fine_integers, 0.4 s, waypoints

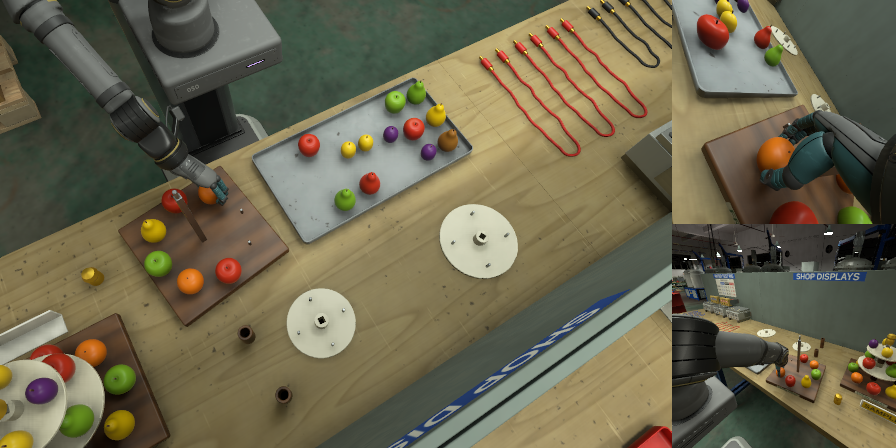R 416 -115 54, -1 0 -100, 87 49 -1, 43, tips 13 11 104, 18 66 105, 3 66 105. Base. Camera 890 -145 909, -30 24 -92, 51 86 6
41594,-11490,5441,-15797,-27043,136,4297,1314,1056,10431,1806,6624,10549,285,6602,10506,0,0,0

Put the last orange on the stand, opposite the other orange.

41520,-11534,5465,-15800,-27030,166,4780,1317,745,10447,1825,6920,10551,312,6866,10514,5,6,2
